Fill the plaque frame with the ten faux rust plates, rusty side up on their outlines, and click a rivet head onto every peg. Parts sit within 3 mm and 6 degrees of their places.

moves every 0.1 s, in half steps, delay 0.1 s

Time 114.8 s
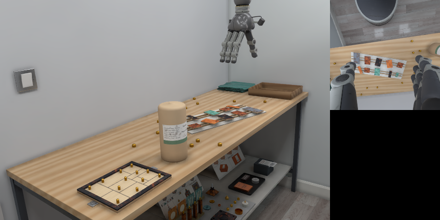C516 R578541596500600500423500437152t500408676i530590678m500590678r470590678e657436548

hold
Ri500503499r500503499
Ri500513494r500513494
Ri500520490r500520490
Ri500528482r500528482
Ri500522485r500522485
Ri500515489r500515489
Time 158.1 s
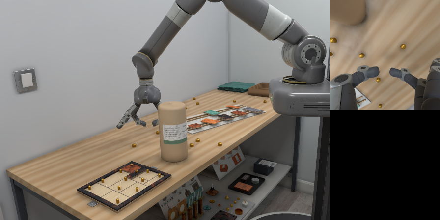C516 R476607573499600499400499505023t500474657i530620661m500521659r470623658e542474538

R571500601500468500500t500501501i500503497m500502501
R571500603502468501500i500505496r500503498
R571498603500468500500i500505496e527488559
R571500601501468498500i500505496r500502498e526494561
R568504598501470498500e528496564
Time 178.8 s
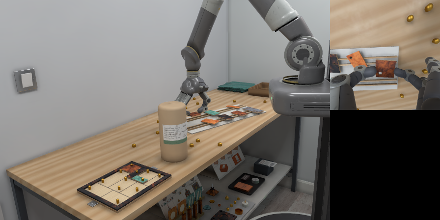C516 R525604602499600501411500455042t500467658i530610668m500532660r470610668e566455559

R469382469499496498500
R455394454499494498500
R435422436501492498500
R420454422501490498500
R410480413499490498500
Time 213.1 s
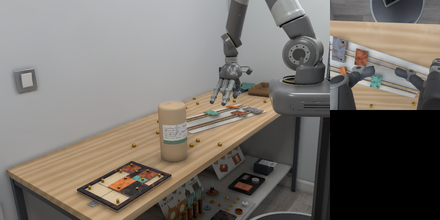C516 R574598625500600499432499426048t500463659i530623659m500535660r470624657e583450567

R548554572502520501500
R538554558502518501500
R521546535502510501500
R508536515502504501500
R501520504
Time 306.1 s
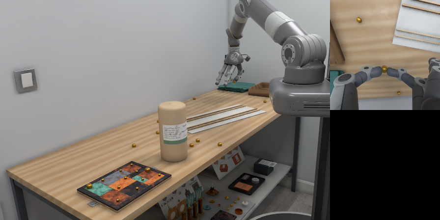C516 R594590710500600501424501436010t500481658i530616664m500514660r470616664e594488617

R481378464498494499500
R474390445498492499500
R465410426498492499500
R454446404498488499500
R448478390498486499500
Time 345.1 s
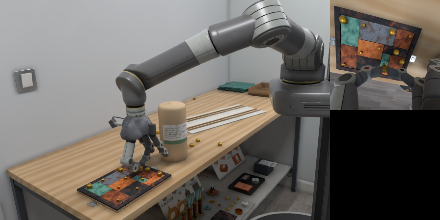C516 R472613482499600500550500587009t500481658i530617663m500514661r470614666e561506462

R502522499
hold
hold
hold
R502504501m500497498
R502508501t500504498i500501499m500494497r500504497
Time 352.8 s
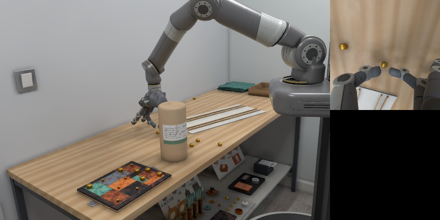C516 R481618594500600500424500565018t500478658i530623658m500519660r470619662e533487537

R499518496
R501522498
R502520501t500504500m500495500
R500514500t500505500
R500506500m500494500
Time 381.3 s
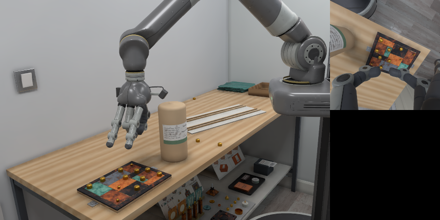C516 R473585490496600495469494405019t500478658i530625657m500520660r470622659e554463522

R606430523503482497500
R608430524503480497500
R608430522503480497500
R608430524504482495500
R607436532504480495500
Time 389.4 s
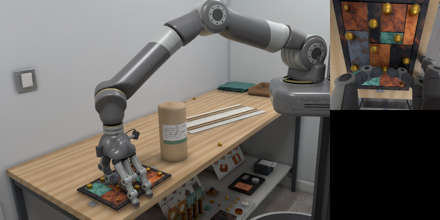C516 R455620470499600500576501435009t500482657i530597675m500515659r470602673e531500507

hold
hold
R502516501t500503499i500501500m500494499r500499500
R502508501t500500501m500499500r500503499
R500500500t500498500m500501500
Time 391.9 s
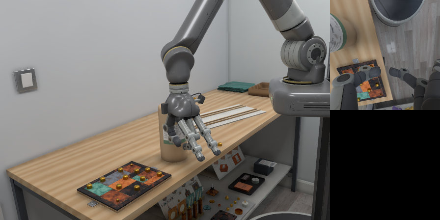C516 R509596485501600496556496417019t500478658i530625657m500520660r470625657e566454519

R586506593499510498500
R575514604501506498500
R562520611
R551524616
R546526619
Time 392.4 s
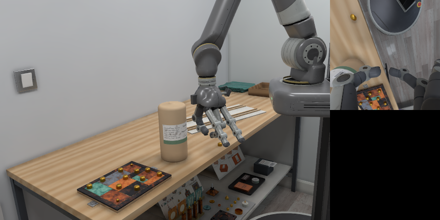C516 R533599514502600495550495413018t500478658i530625657m500520660r470625657e580445533

R544530616
R541534607
R538538596
R530546577
R521552558
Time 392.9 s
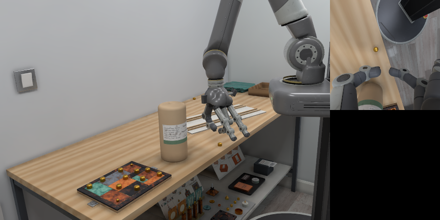C516 R544608543502600495550494413018t500478658i530625657m500520660r470625657e576448547

R510548532
R504538514
R501522502
hold
hold
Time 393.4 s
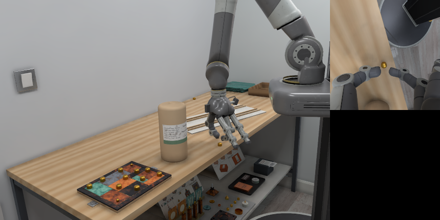C516 R546618550502600495550495413018t500478658i530625657m500520660r470625657e567453552

hold
R500510500501502498500
R500518500
R500522500
R499518502t500504500m500495500
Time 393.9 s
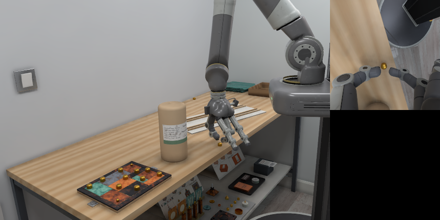C516 R546621549503600496549495413018t500478658i530625657m500520660r470625657e563456552

R499512502
R500506500t500504500m500495500
Rt500504500m500494499
Rt500500501m500498500
Rt500500499i500498501m500497498r500498502
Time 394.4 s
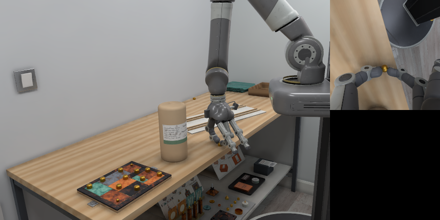C516 R546623550503600496549495413010t500481658i530625657m500515661r470625657e562457552

R500502500i500497503r500495504
R500500500t500502498i500496503m500497498r500494505
R500488500t500502499i500494505m500497499r500494505
R501474498i500495504r500496504
R496456491i500496503e545468481
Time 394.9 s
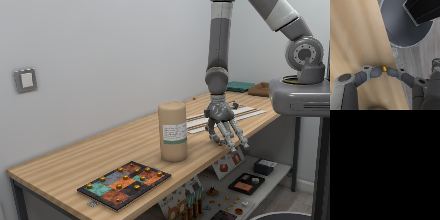C516 R546622550503600496549495413010t500481658i530619661m500514660r470618662e564455552

R492442475e557460466
R483442441i500498502r500502498e552464448
R475452412e536474437
R468472391e513490437
R464488384i500501499e494502440
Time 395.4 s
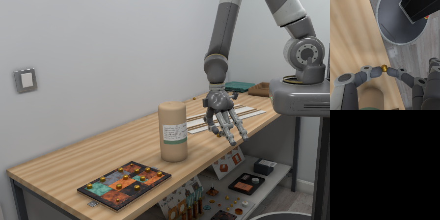C516 R543609538503600496549495413010t500481658i530617664m500514660r470617664e575447541

R465498382e484510439
R465500382e479512440
R462500383i500499500r500504497e478516444
R455500388e478520446
R445500393
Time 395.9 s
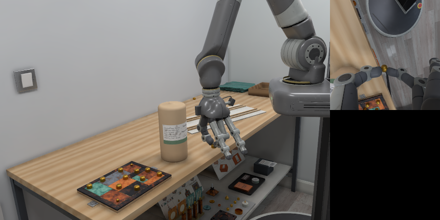C516 R533607505503600496549495413010t500481658i530617663m500514660r470616665e572450523

R434500396
R423500406
R414500414
R405500424
R398500434
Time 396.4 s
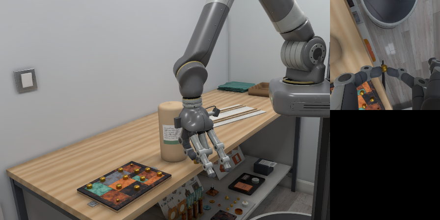C516 R514607478504600496549495413010t500481658i530616664m500514660r470619662e562459510

R391500445e453554466
R387500450499500504500
R386500454
R388502456
R391506459
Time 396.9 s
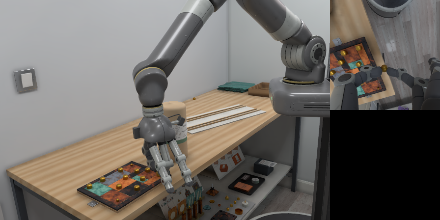C516 R481607461503600496549495413010t500481658i530616664m500514660r470619662e545480500

R399512461
R415524468
R434534475
R461536485
R483532493
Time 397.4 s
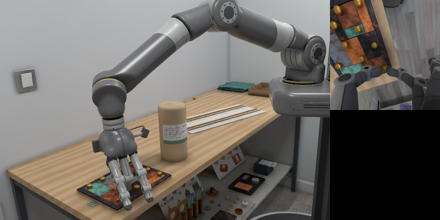C516 R459612452503600496549495413010t500481658i530616664m500514660r470619662e536500496

R496518499
R498506501
hold
hold
R500502500t500503499m500496499
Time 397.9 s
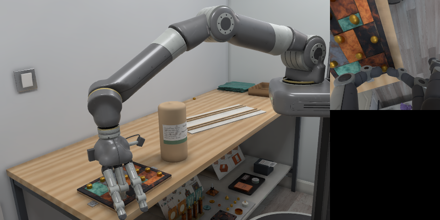C516 R457617451502600496549495413010t500481658i530616664m500514660r470619662e534505495

R500506500t500505498i500497502m500493497r500499501
R498508499t500507497i500494504m500490495r500496503
R500508500i500492505m500489494r500493505
R500510500i500492505r500492506
R500510500i500492505r500492505
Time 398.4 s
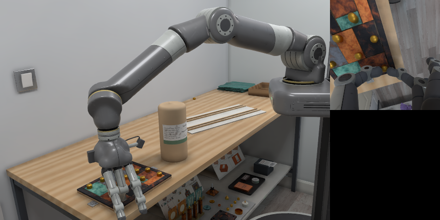C516 R456618451502600496549495413010t500481658i530611667m500514661r470615665e534506495

R499514502t500507496i500493504r500492505
R501518502i500493504r500494504
R501522502i500493504r500493504
R500526500
R500524500i500495503r500497502
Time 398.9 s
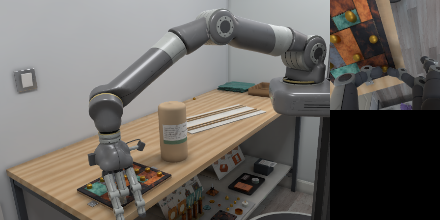C516 R456620451502600495549495413010t500482657i530600673m500515660r470605672e534508495

Rt500506498r500497501
hold
hold
R502514501t500503499m500494498r500501500
R502506501t500501500i500501500m500499500r500502499
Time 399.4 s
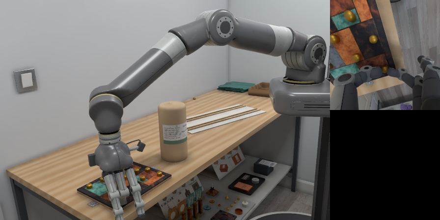C516 R456621451502600495549495413011t500481657i530595676m500515659r470599674e533508495

R500498500t500498500m500501500
R500492500t500497500m500503500
R502492501t500496500m500504500r500501500
R501494502i500511493m500504500r500510494
Rt500498501i500519488m500503501r500516490
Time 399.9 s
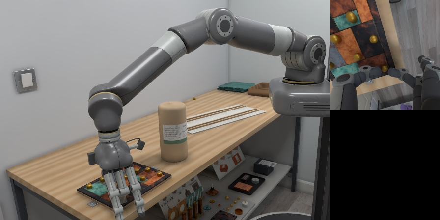C516 R457619451502600496549495413016t500478657i530597676m500518659r470602673e534507495

Ri500520487m500502501r500515490
R500498500i500517488r500513490
R500488500i500511492m500501500r500509492
R500474500i500507494
R499452504i500504497r500504496
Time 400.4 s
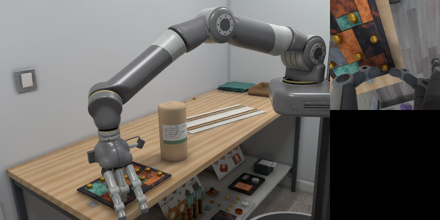C516 R456618451502600496549495413020t500477658i530622659m500520660r470621660e534506495

R499432512t500501500i500502498m500499500
R496416538r500502499
R492412566
R486434596i500503497e509446542
R484462616502502499500e505458549
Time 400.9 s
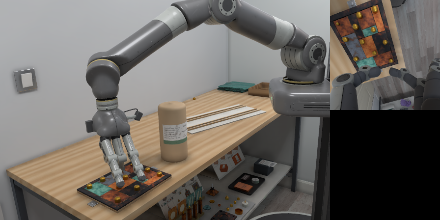C516 R455598462501600495549495413019t500478658i530621660m500520660r470626656e537493501

R481486626
R480496629502502501500
R482500632
R482498630502502501500
R482500630
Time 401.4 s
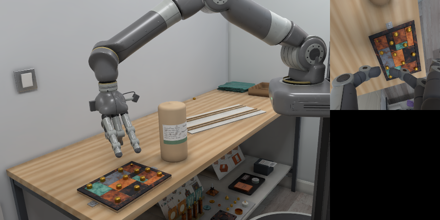C516 R449594501501600497548497412019t500478658i530622659m500520660r470625657e536483520

R483500628
R487500629502502501500
R490500630e496502551
R499500631502502501500
R510500627502502501500
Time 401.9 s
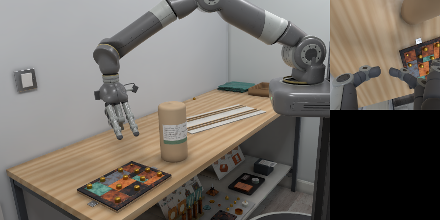C516 R446595533501600498547498412019t500478658i530623659m500520660r470625657e535483533

R527500626502502501500
R543500622502502501500
R561500615502502501500
R575498604502502501500
R586500593
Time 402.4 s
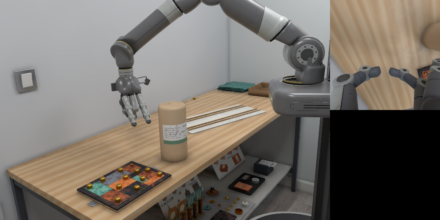C516 R460595569500600499545499411019t500478658i530623659m500520660r470625657e543475552

R589502583e544458529
R581508573502502499500
R570514563
R548520545
R528522527
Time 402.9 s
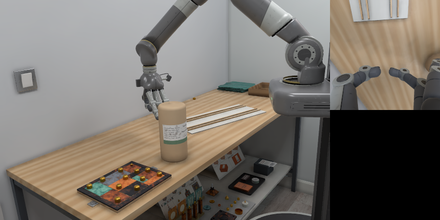C516 R479597587500600500544500410019t500478658i530623659m500520660r470625657e551467558

R512516508
R504506501500500500500
hold
hold
B499500499
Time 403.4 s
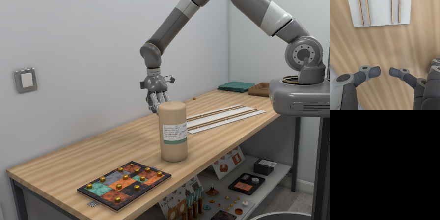C516 R482600589500600500544500410019t500478658i530623659m500520660r470625657e552467560

B495500492
B486500480
B475501465
R503498503 B466502451
B459502441
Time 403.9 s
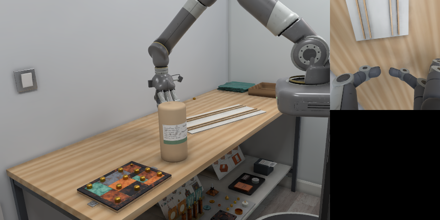C516 R494600598500600500537500407019t500478658i530623659m500520660r470625657e559468563

B453503435
R502498499 B450503430
R504498501500502500500 B448504428
B448504429
B451503433
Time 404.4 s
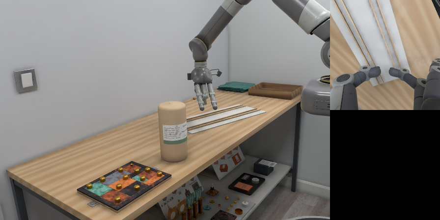C516 R542600623500600500511500401019t500478658i530623659m500520660r470625657e594468572

B456503441
B463502449
B471502461
R496500499 B481501474
R496500499 B491501488
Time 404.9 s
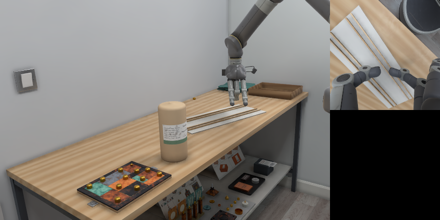C516 R581600632500600500491500400019t500478658i530623659m500520660r470625657e625468572

R494502498 B502501492
B515501483
B529500467
R501502504 B541499452
R503502505 B550498441
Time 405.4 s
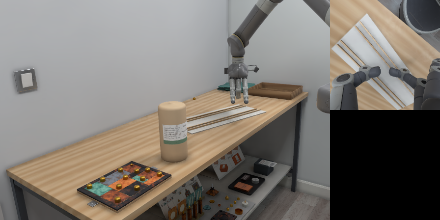C516 R586600648500600500482500402019t500478658i530623659m500520660r470625657e625467583

B557497435
B561496431
B561496432
R502500501 B558496435
B552497442
